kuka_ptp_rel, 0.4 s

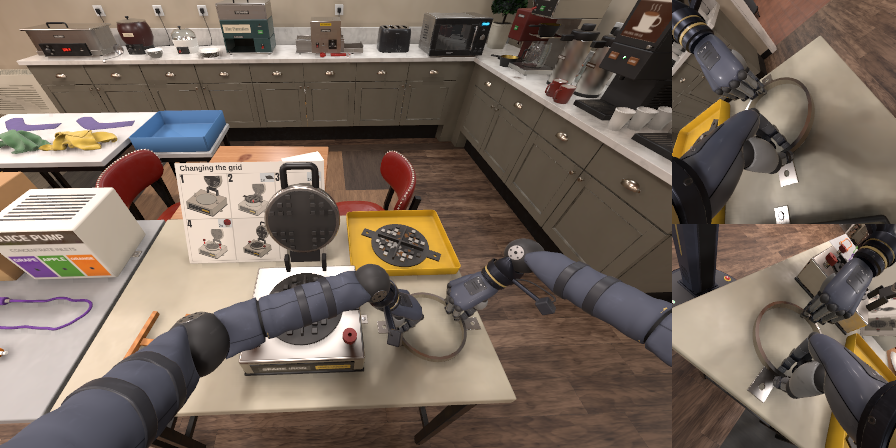R joints 39 61 -59 83 101 -70 -89, 447 -345 818, 2 -10 -99, -13 99 -10, 0, tips 15 36 125, 16 56 126, 6 44 74, -10 40 66, -21 39 59. L joints 49 -1 -79 76 53 -59 -11, 423 -178 817, -1 10 -99, -13 99 10, 0, tips 15 -39 125, 16 -56 126, 6 -44 74, -10 -40 66, -21 -39 59. Torso joints 750. Base. Camera 131 -5 1466, 72 -5 -69, -6 -100 0

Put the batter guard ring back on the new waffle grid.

R: PTP_REL {A1 0.02, A2 0.04, A3 0.02, A4 0.15, A5 -0.02, A6 0.00, A7 0.12}
R: SET_thumb({thumb_x 2.0, thumb_y 19.7, thumb_z -9.4})
R: SET_index({index_x 3.7, index_y -23.7, index_z -9.3})
R: SET_middle({middle_x 0.1, middle_y 0.1, middle_z -2.7})
R: SET_ring({ring_x 0.0, ring_y 0.0, ring_z -3.1})
R: SET_little({little_x 0.8, little_y 0.0, little_z -3.1})
L: PTP_REL {A1 0.08, A2 0.07, A3 0.09, A4 -0.01, A5 0.12, A6 -0.05, A7 -0.13}
L: GRIP(0.3)
L: SET_thumb({thumb_x 2.1, thumb_y -13.2, thumb_z -6.7})
L: SET_index({index_x 3.8, index_y 13.6, index_z -7.5})
L: SET_middle({middle_x 0.0, middle_y -0.1, middle_z -4.3})
L: SET_ring({ring_x 0.1, ring_y 0.1, ring_z -5.1})
L: SET_little({little_x -0.4, little_y -0.1, little_z -3.3})
